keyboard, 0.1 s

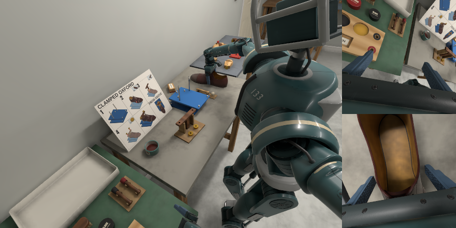R 248 762 1226, 14 99 -8, -53 0 -85, 110. L -57 556 153, -43 68 59, 48 -38 79, 110. Base. Camera 1634, -6 66 74, 100 9 0

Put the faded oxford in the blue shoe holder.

R> x40
